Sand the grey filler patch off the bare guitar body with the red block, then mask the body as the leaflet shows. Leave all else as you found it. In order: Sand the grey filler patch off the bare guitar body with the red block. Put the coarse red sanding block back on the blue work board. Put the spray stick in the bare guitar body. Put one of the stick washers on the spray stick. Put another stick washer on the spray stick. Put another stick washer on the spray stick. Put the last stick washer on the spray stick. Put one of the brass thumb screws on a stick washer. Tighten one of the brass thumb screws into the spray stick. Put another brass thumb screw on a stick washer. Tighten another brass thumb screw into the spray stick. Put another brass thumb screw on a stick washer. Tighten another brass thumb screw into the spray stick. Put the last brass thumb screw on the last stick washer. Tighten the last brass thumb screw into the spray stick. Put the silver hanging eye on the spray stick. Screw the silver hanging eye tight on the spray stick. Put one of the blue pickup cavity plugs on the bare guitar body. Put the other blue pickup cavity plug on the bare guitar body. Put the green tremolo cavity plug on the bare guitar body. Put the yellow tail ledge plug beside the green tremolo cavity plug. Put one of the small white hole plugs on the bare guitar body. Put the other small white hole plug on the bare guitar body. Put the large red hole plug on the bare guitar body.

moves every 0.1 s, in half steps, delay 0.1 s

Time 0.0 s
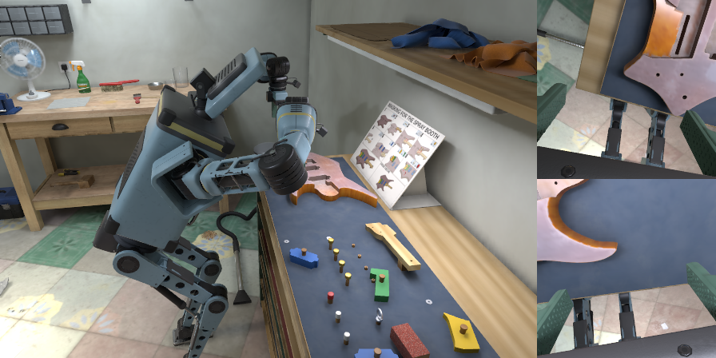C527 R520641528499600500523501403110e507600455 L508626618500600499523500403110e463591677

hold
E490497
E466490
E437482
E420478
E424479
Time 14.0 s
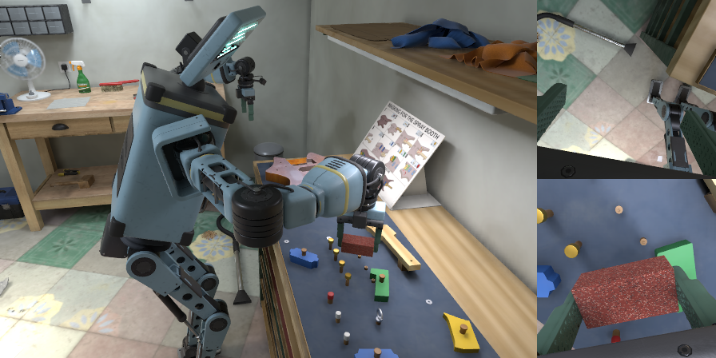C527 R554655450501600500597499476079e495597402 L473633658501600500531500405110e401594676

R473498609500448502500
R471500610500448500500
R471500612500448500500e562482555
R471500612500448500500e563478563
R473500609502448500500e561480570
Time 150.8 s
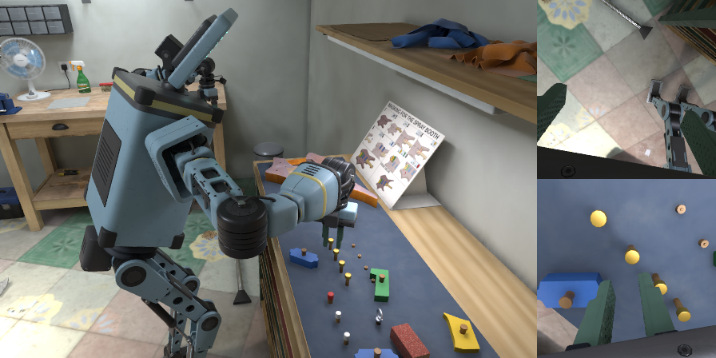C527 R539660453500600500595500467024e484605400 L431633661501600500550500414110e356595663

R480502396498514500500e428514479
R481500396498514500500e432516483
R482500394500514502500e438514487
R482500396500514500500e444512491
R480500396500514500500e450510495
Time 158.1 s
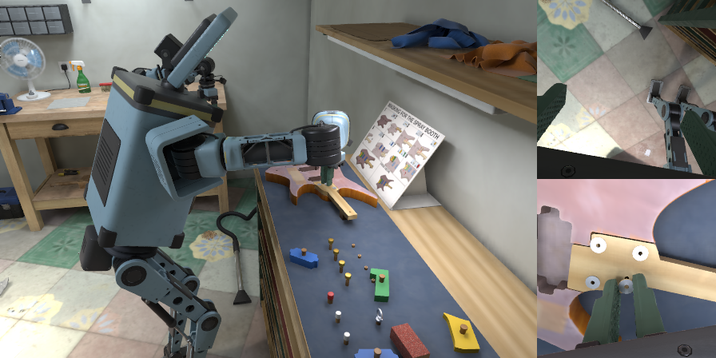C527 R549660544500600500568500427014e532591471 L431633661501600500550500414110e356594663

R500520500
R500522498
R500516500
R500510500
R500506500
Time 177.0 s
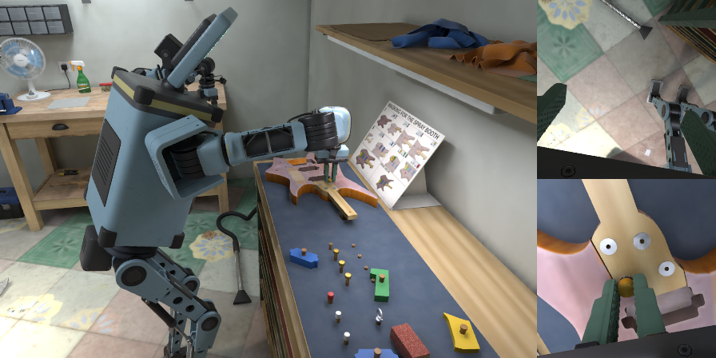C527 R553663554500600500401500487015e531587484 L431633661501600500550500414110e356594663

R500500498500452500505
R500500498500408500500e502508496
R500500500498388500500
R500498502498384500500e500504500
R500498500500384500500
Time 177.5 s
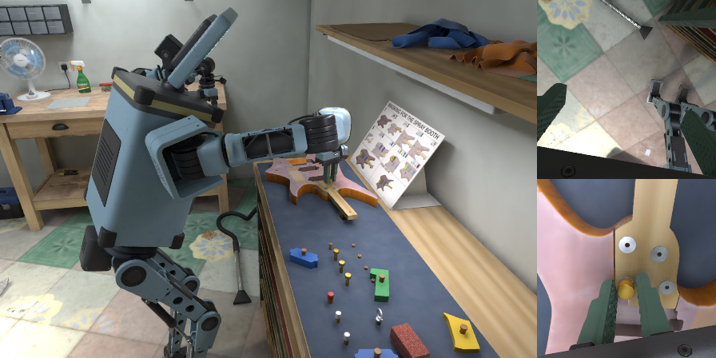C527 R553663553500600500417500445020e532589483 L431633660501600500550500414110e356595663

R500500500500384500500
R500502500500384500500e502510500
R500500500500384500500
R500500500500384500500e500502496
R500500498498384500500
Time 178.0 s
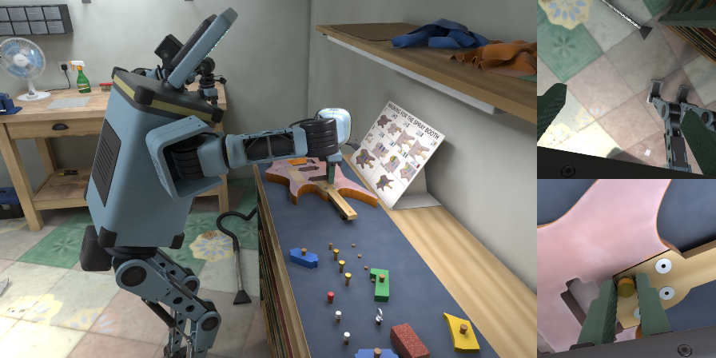C527 R554663553500600500520500402020e532591482 L431633661501600500550500414110e356595663

R500500500498382500500
R500500500500382500500e500504496
R500500500500384500500
R500498500500384500500
R500502500498384500500e500508498
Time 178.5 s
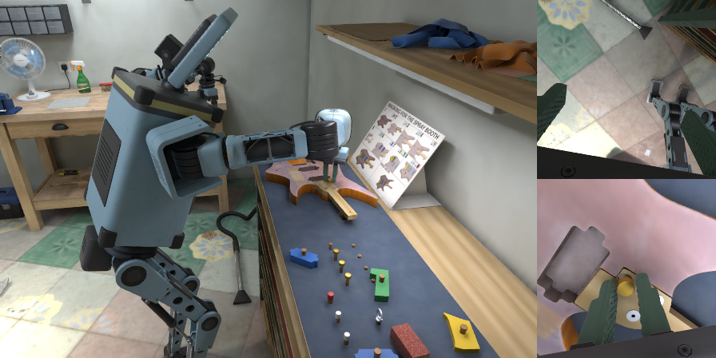C527 R554662553500600500596500473020e532592482 L431633661501600500550500414110e356594663

R500502500500384500500
R500500500500384500500e500502498
R500500500500384500500
R500498502500384498500
R500502500500384498500e500502498
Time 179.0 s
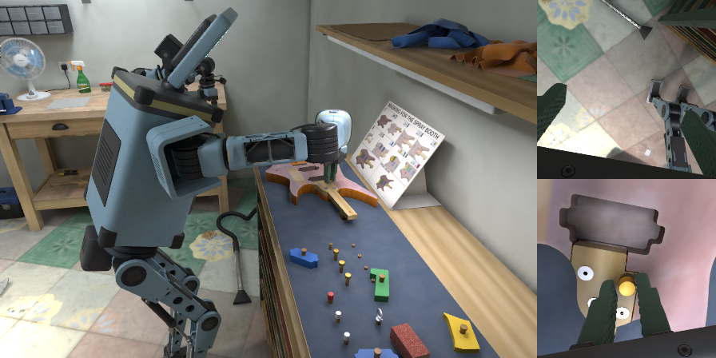C527 R553662553500600500569500572020e532594481 L431633661501600500550500414110e356594663

R500500500498384500500
R500500500498384500500
R500502500500382500500e500502496
R500500500500382500500
R500498500500384500500
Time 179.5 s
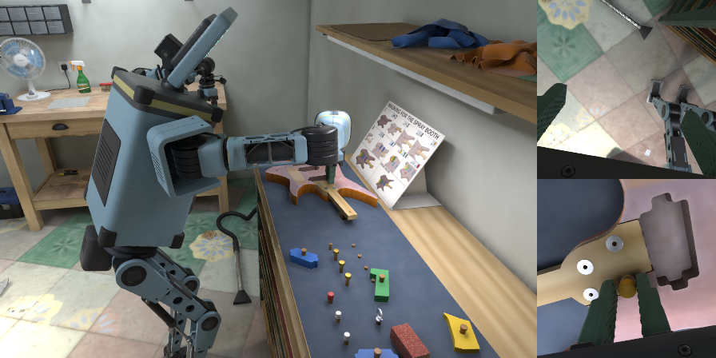C527 R553663553500600500480500598020e532595481 L431633661501600500550500414110e356594663

R500500500500392500500
R500500500500432500500e500498500
hold
R500500500500496500500
hold
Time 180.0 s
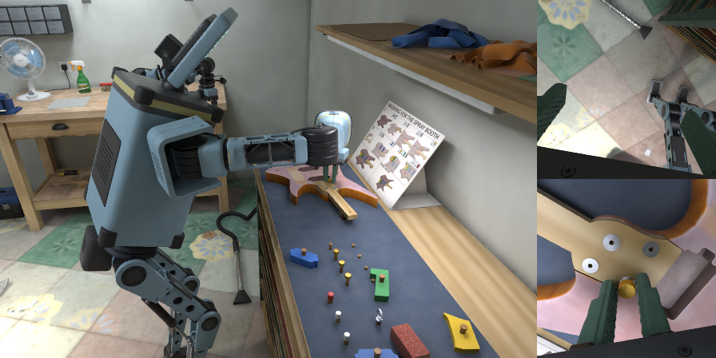C527 R553663553500600500413500550020e533596481 L431633661501600500550500414110e356594663

hold
R500500500500548500492
R500500500500596500500
R500500500500616500500e500494502
R502500500500618500500
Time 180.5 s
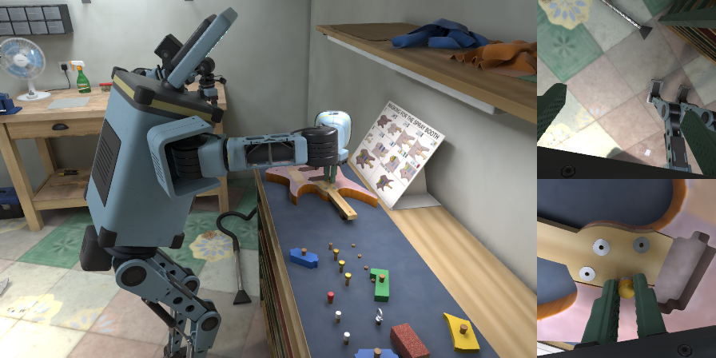C527 R553663553500600500435500576015e533596481 L431633661501600500550500414110e356594663

R502500500500616500500
R502500500500616500496e498492498
R502500498500618500500
R502500498500618500500
R502500498500616500500e500492500
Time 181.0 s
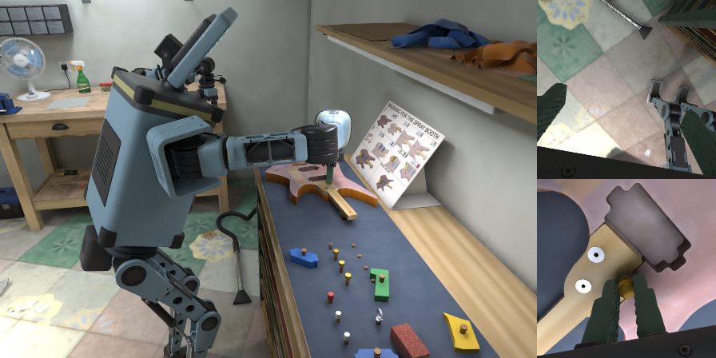C527 R553663554500600500537500593015e532595481 L431633661501600500551500414110e356594663

R502500498500616500500
R502500498500616500500
R502500496500616500500e500492504
R500500496500618500500
R500500496498618500500
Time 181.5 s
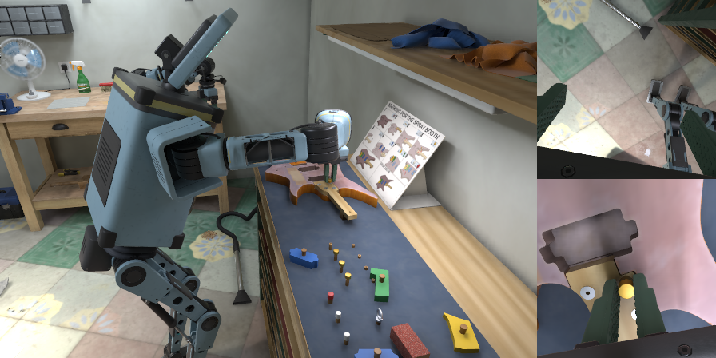C527 R553663554500600501597500522015e532593482 L431633661501600500550500414110e356595663

R500500496498616500500e498492500
R500500496500616500500
R498500496500616500500e498488500
R498500498500616500500
R498500498500616502500
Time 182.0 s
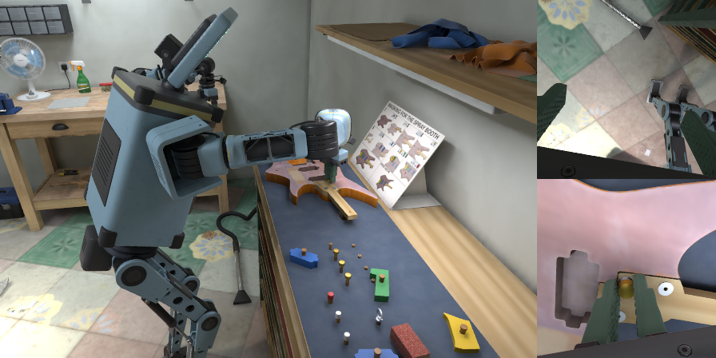C527 R554663554501600500557500418015e532591482 L431633661501600500550500414110e356594663

R498500498500618502500e500494504
R498500498502618500500
R498500498502616500500e500490502
R498500500500616500500
R498500500500616500500e498490506
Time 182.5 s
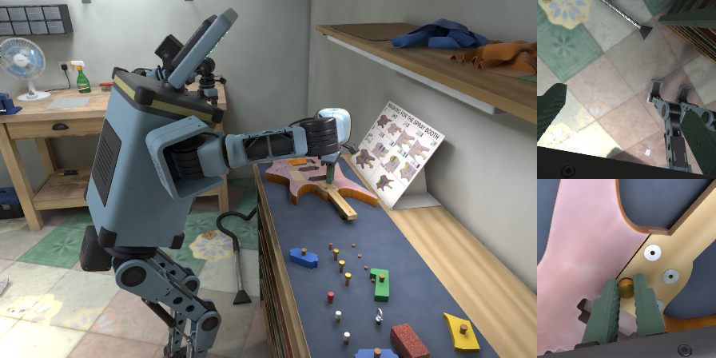C527 R554663553501600500453500412015e532590483 L431633661501600500550500414110e356595663

R498500500502616500500
R498500500502608500500e498488502
R500500500502568500500
R500500500500526500500
hold
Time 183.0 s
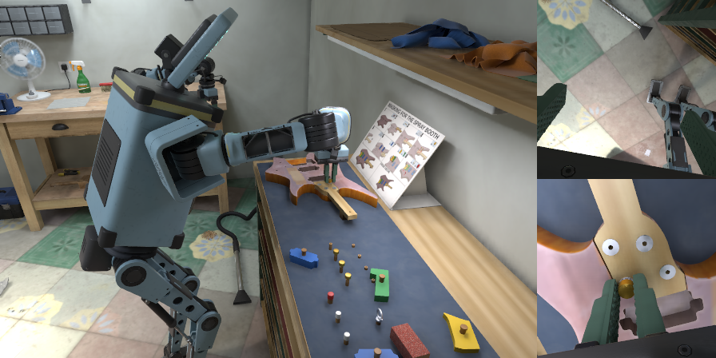C527 R554663553500600500402500482015e531587483 L431633660501600500550500414110e356595663

hold
R500500500500450500510
R500498502500402500505e502510498
R500498502500384500500
R500500500500384500500e502508498
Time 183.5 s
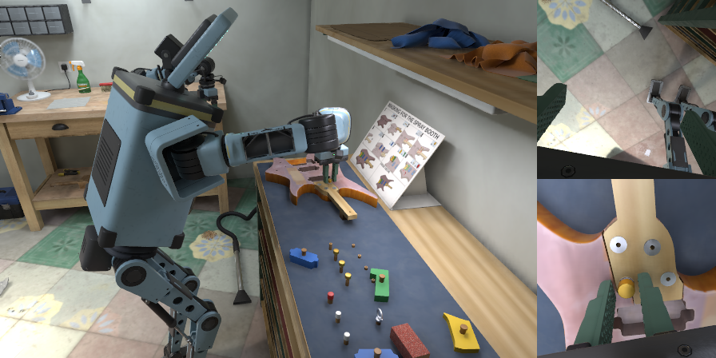C527 R553663553500600500407500464023e532588483 L431633661501600500550500414110e356595663

R500502498498384500500
R500500500498384500500e500504500
R500498500500384500500
R500500500500384500500
R500502498498384500500e502510502
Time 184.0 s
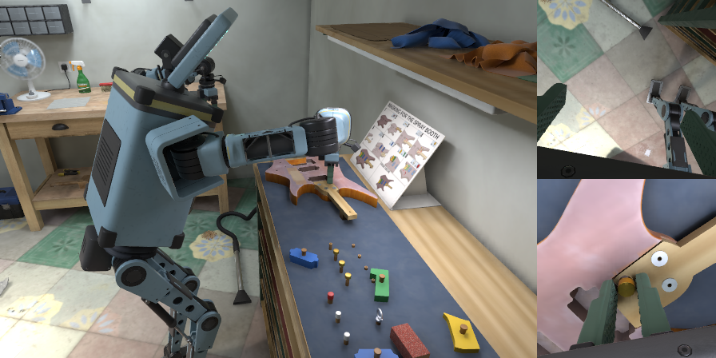C527 R553662554500600500499500400020e532590482 L431633661501600500550500414110e356594663

R500500500498384500500
R500500500500382500500e500500498
R500500500500382500500
R500498500500384500500
R500502500500384500500e502508502
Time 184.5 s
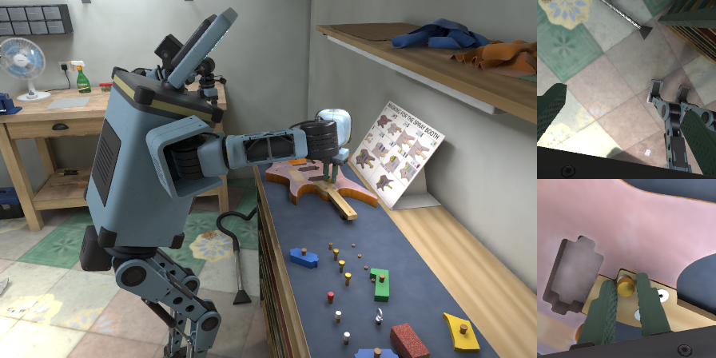C527 R553663553500600500588500453020e532592482 L431633661501600500550500414110e356595663

R500502500500384500500
R500500500498384500500
R500500500498384498500e500504500
R500500500500382500500
R500498500500382500500e500502498
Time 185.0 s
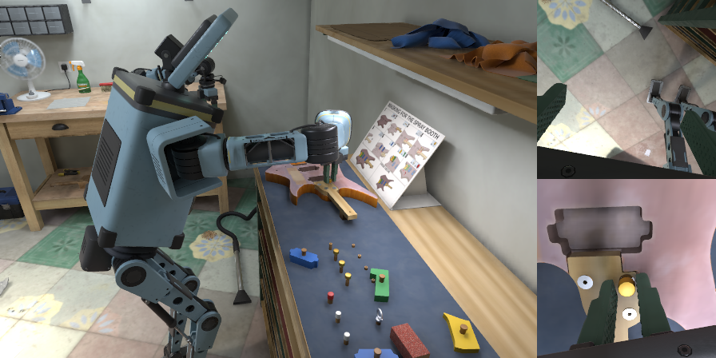C527 R553663553500600500583500555020e532594482 L431633661501600500550500414110e356595663

R500500500500384500500
R500500500500384500500e500502500
R500502500500384500500
R500500500500384500500
R500502500500384500500e500502500
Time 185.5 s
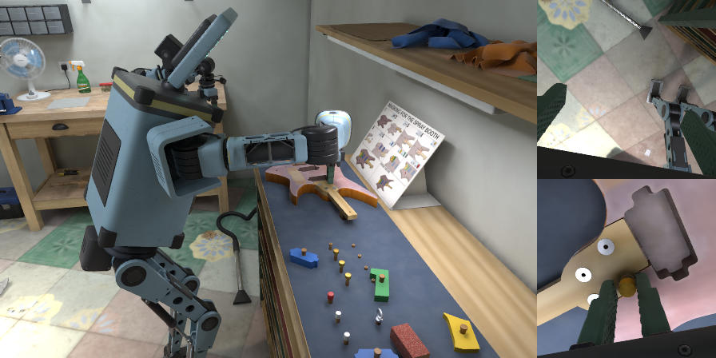C527 R553663554500600500490500599020e532595481 L431633661501600500550500414110e356595663

R500500500500382500500
R500498500500390498500
R500500500500432500500
R500500500500476500500
hold
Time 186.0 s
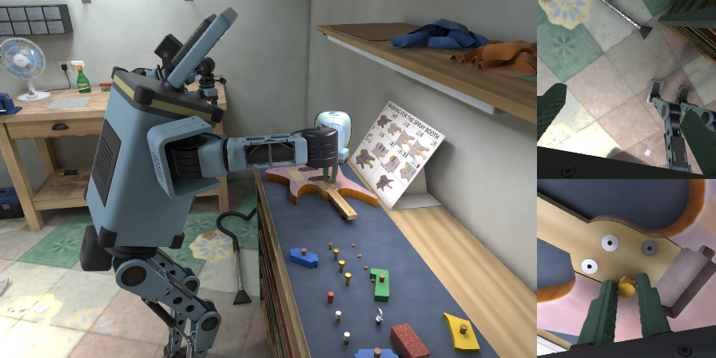C527 R554663553500600500413500550020e533597481 L431633661501600500550500414110e356594663

hold
R500500500500544500480e500492502
R500500500500590500500
R500500500500606500500
R502500500500608500500e500496504
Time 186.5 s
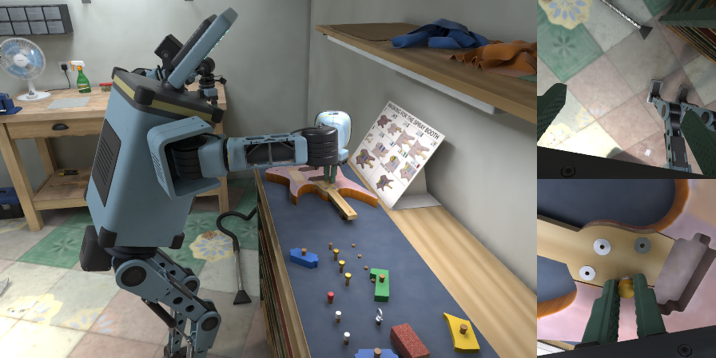C527 R553663553500600500432500574015e533596481 L431633661501600500550500414110e356595663

R502500500500608500500
R502500500500608500500e498492498
R502500500500608500500
R502500498500608500500
R502500498500608500500e500494500
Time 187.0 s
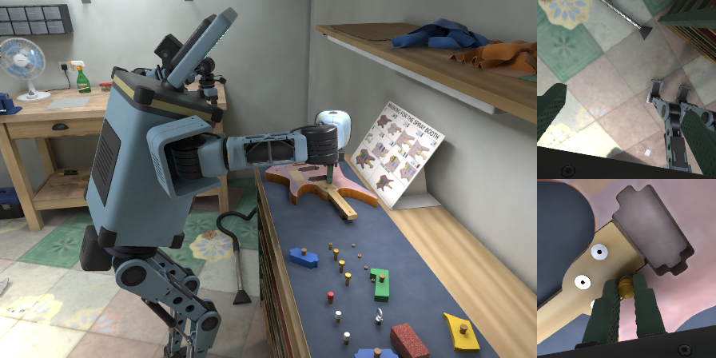C527 R553663554500600500526500597015e532595482 L431633661501600500550500414110e356594663

R502498498500608500500
R502498498500608500500e500492502
R500498498500608500500
R500498496500608500500e500492500
R500498496500608500500
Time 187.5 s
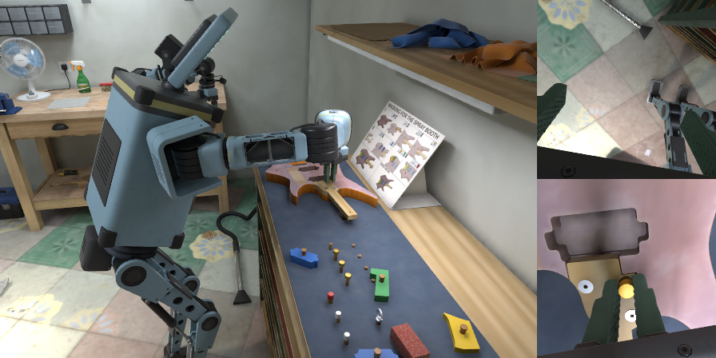C527 R553663554500600500595500531015e532594482 L431633661501600500550500414110e356595663

R500498496500608500500
R500498496500608500500e500490504
R500498496500608500500
R498498496500608500500
R498498498500608500500e498490500
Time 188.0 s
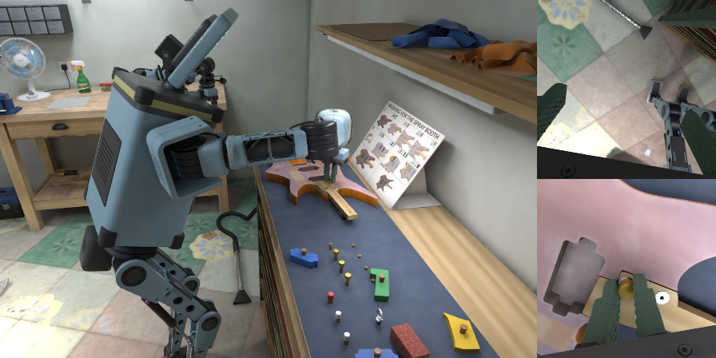C527 R554663554500600501577500436015e532592482 L431633661501600500550500414110e356595663

R498498498500606502500
R498498498500592502500
R498498498500574500500
R498498498500554500500e500492502
R498498498500538502500
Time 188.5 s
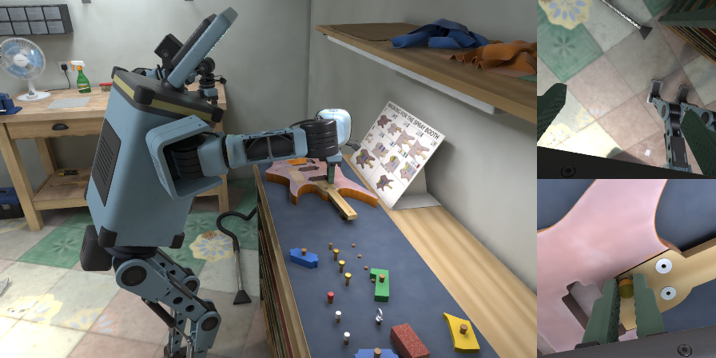C527 R554663554500600500505500400015e532591482 L431633661501600500550500414110e356594663

R498498498500526502500
R498498500500516500500
R498498500500508500500
hold
hold
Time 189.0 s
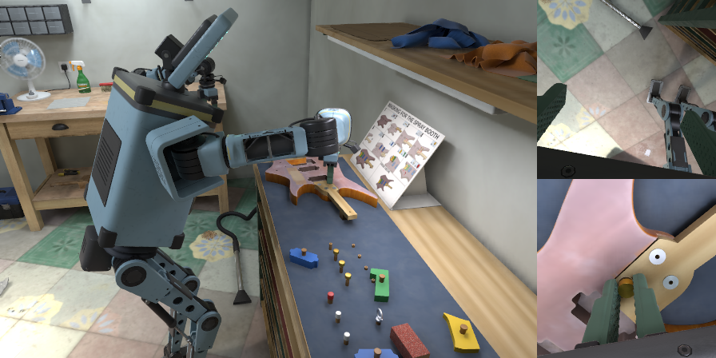C527 R554663554500600500478500403015e532590483 L431633661501600500550500414110e356595663

R498498498500500500510
R498498498500500500507
hold
R500500500
hold
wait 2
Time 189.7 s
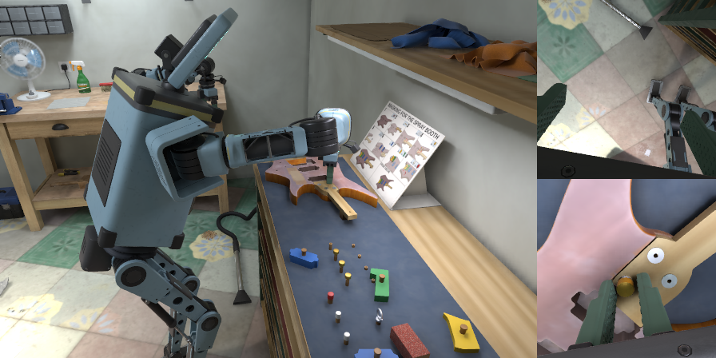C527 R553663553500600500477500403022e532590482 L431633661501600500550500414110e356595663

R500480494500500500503
R498464484500496500500
R497464458500480500500
R493480430500464500500e497482430
R493490410500452500500
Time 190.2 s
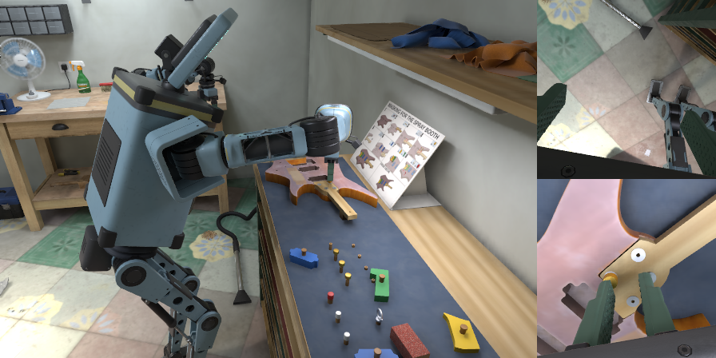C527 R553657547500600500487500401025e532588477 L431633661501600500550499414110e356595663

R491496400498446500500
R489498398498446500500
R489498398498446500500
R491500396498446500500
R491502396498446502500e463510403
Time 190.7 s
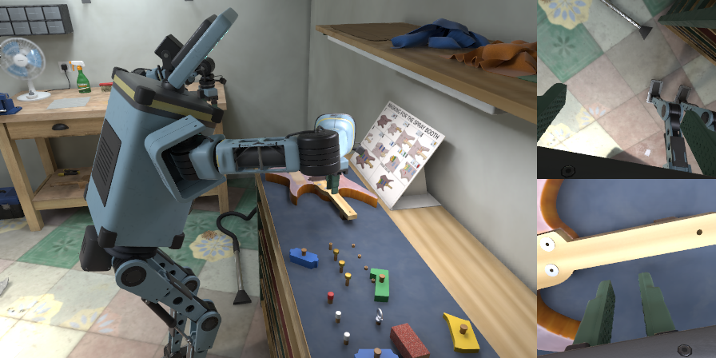C527 R550656520501600500536500407025e528588451 L431633661501600500550499414110e356595663

R490500396498446502500e457512407
R490500396498448500500e451518409
R489502396498448500500e445520411
R491500396498446502500
R490498396498446502500
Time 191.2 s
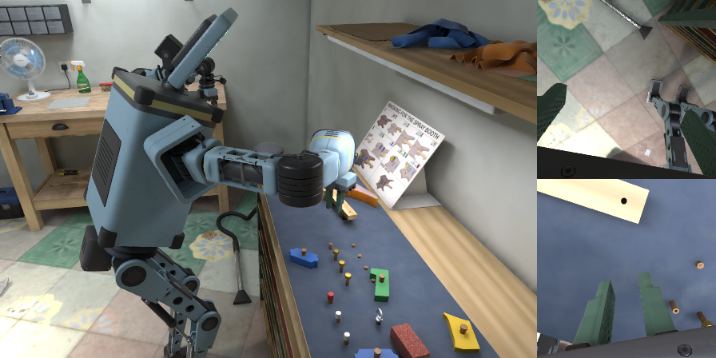C527 R547656492500600500576500435025e516592426 L431633661501600500550499414110e356595663

R490500396498446500500
R489502400500444500500
R491506408498444500500
R493512426498458500500
R495516446498474502500
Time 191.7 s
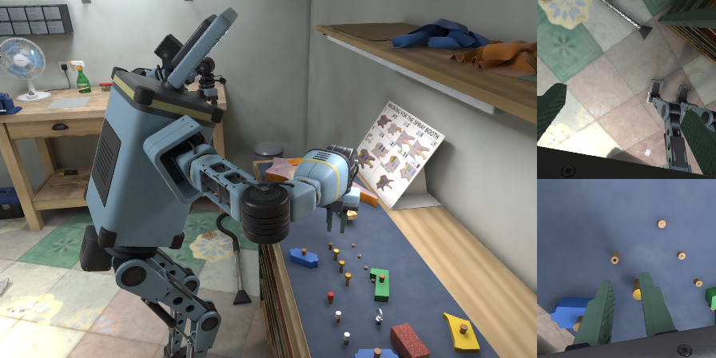C527 R544656468500600500597500476025e497601408 L431633660501600500550500414110e356595663

R496520466498486502500
R498520484
R500512494
hold
R500500500
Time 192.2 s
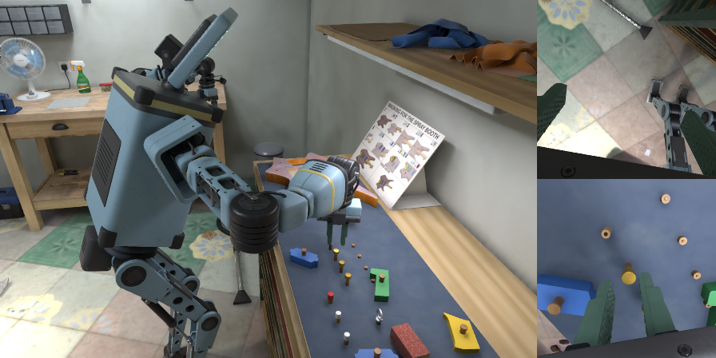C527 R543661460500600500599500489025e492604404 L431633661501600500550500414110e356595663

hold
R500502500
R502510498
R502520496502500498500
R502526496
R500528498
R500522500
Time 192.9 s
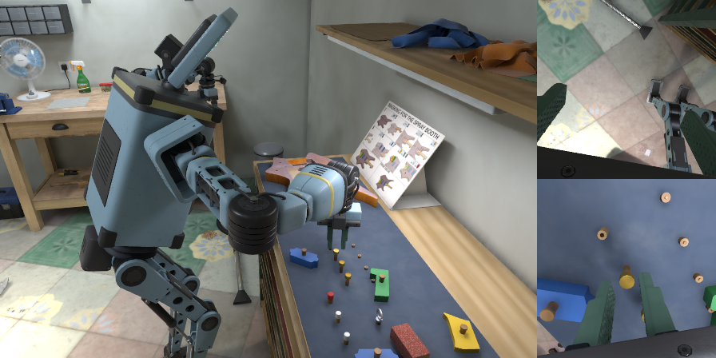C527 R543664459500600500599500489025e491604404 L431633661501600500550500414110e356595663

R500514500
R500508500
hold
R500500500
hold
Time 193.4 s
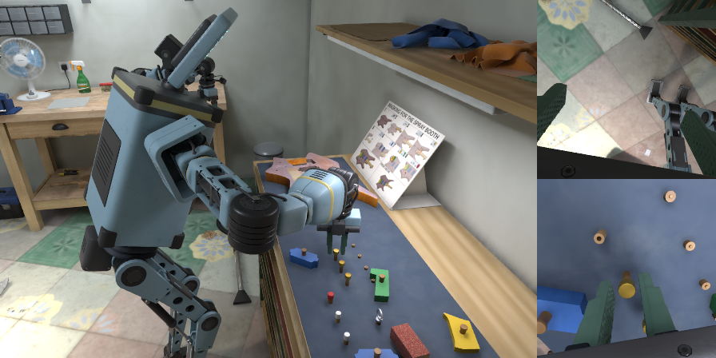C527 R543668459501600500599499489025e491604404 L431633661501600500550500414110e356595663

R500500500500500500475
hold
hold
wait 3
R500478500
R500452500
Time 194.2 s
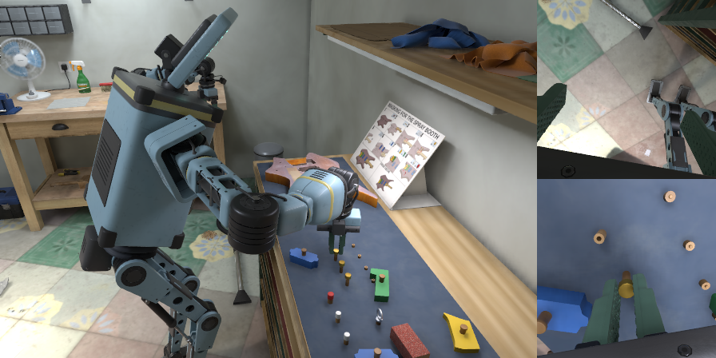C527 R543668459501600500599499489014e491604404 L431633661501600500550500414110e356595663

R500426506
R500416516500498502500
R499436540498482502500
R501468564498464500500
R501490586500450500500
